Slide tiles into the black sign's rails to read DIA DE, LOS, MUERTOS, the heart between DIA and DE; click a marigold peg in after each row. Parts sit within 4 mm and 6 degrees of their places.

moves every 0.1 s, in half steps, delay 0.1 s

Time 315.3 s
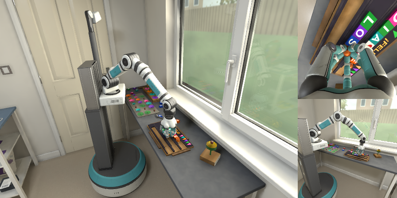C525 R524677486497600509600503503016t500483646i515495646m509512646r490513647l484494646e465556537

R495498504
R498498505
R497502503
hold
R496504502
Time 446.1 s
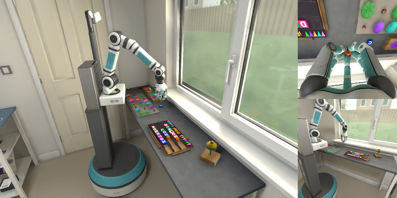C525 R519645563503599512553488584017t500484646i517494646m511514646r490513646l485495646e438522580

R494514352497486499500
R493530353498486501500
R494542350498486501500
R495550349500486500500
R496554351499486498500
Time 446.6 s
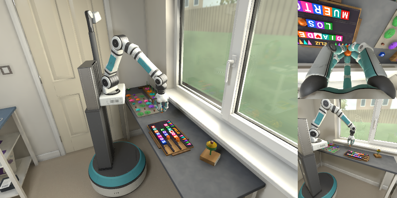C525 R516650523501599513541488590017t500484645i517494646m511514646r490513646l485495646e448529562

R499556352497486499500
R503554352498488501500
R507554355498490501500
R507554370497494499500
R508552392
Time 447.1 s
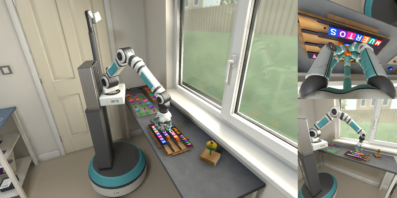C525 R516665483499599514529487595017t500484645i517494646m511514647r490513646l485495646e458549537

R505540430
R502524469
R503510492t500518489m483474478
hold
hold
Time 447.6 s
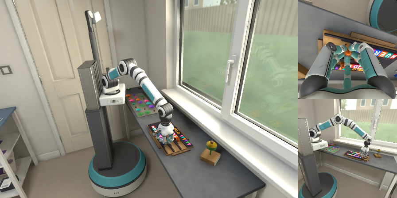C525 R517675466500599513529487595017t500484646i517494646m511514646r490513646l485495646e461563527

hold
hold
hold
R500498504
hold
R499498503
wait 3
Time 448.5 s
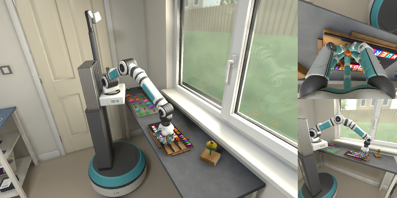C525 R518675466500599513529488595017t500484646i517494646m511514646r490513646l485495646e461563527

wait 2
R498502501
R497508499
R497510499
R498510501
R498512501
R498512501
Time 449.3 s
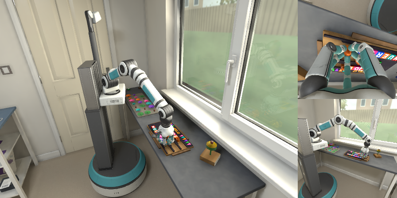C525 R517678466500599513529488595017t500484646i517494646m511514646r490513646l485495646e462565527

R499510503
R498510501i472511479r519480482l526508482
R498508501
hold
hold
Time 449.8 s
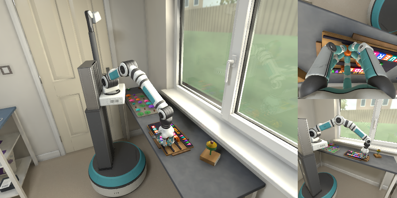C525 R518679466500599513529488595017t500484645i517495646m511514646r490513646l486495646e462566526

R498504501t500509495i485506491m490486491r510489492l514504492
R498500501t500499500i499500500m500499500r500499500l501500500
Ri501500500m501500500r500501500l499500500
R498498501
R497490503496498500500t500500499i500500499m500500499r500500499l500500499
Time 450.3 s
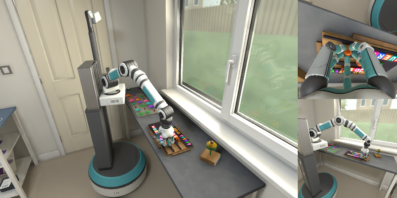C525 R518679466500599513529488595021t500482646i519494647m512516647r489515647l484494647e462566526

R498480505491498500500t500499499i500500499m500500499r500500499l499500499
R498474505484500498500t500497499i502499499m501502499r498502499l497499499
R496476506480500500500t500497500l497499500
R496484506487500499500t500497501r498503500l496499500
Ri501500501r499502501l497499501
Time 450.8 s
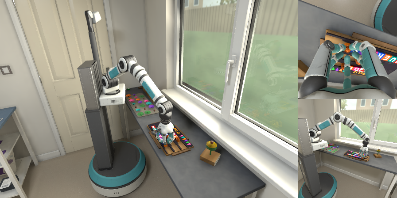C525 R517675466500600501528499596026t500480645i520493646m513517646r488516646l481494646e461559531

hold
Rt500499501
Rt500500501i498500500m499500500r500499500l501501500
Rt500504501i495501500m497497501r503496500l504502500
Rt500508500i492502500m495494501r505493500l508503500
Rt500506500i495502500m494492500r506492500
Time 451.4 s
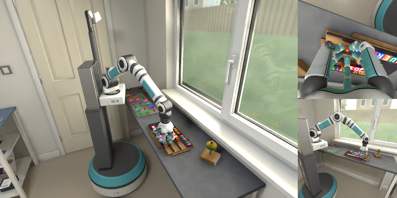C525 R517675467500600501528499596024t500480647i519494647m512517647r488516647l481494647e461557531

Rt500506500i494502500m496495500r503496500
Rt500502499i497501499m498498498r501498499
Rt500508496i488504494m494491494r506492494l510503494
Rt500502500i498501500m499498500r501499500l501500500
Rt500502499i496501498m498497498r502497498l504501498
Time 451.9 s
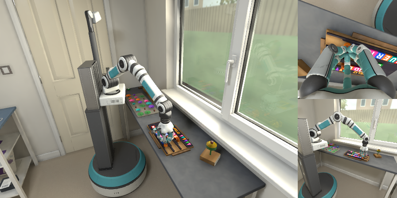C525 R517675467500600501528499596006t500489645i510496646m506509645r493509645l489496645e461557531

Rm498498499r502498499l503501499
Rt500501500i499500500m500499500r500500501l500500501
R498498501t500501500i498501499m499499500r501499500l501500500
R498500501t500503499i496502498m498497498r502497498l503501498
R498508501i494502497m497496497r503496497l505502497
R498516501m497496498
R498524501
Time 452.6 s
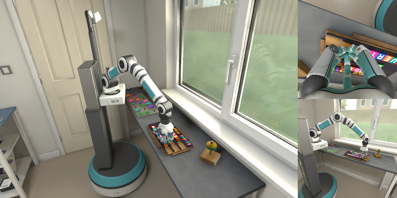C525 R517676466500600501528499596006t500489646i510497646m506509646r493509646l489496646e461558531

R497532503t500505497i492503496m496494496r505495496l507502496
R499532503i492503496
R499536503
R499534503501500502500
R497528503t500504498m496494497
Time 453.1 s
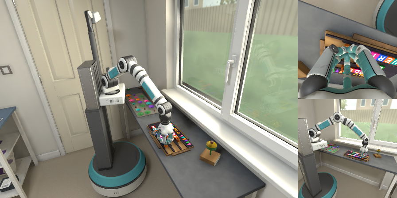C525 R517677466501600500528500596006t500489646i511496646m506509645r493509645l489496646e462559530

R497514503
R497502503
R497498503
Rr504495497
hold
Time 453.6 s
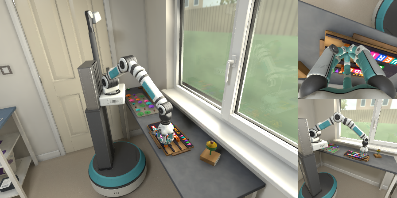C525 R517677466500600500528500596005t500489646i510497646m506508646r493508645l489496646e461559531

hold
R499492503t500501499i496502497m498497498r502497498l504501498
R499478503t500490500i508498499m505507500r495507500l492498500
R498454501t500478501i521493500m513518501r487518501l479493501
R498434501t500475501i525492501m516521501r485521501l476492501
R498424501l481494501
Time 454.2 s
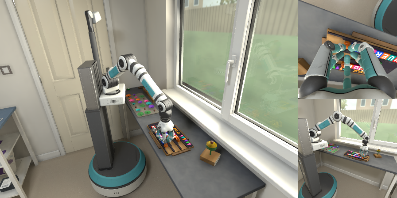C525 R517670466500600500528500596031t500475646i521493646m513518646r487518646l478493646e460556532

R498428501
R498450501
R499474503
R499488503m500501500
hold
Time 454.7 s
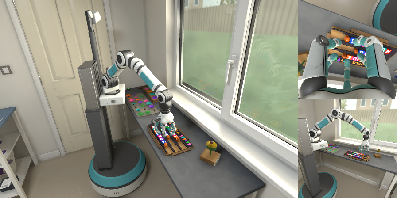C525 R517657466500600500528500596059t500462647i536488647m522530647r478530646l464488646e457550536

hold
R498498501
hold
hold
hold
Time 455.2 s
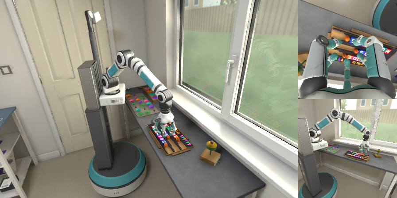C525 R517657466500600501528500596060t500462647i536488647m522531647r478530646l464488647e457550536

hold
hold
hold
hold
hold
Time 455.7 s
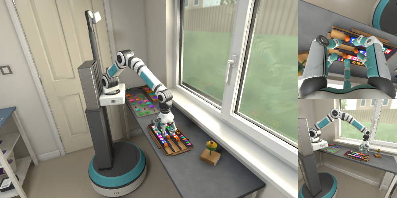C525 R517657466500600501528500596060t500462647i536488647m522531647r478530646l464488647e457550536

done
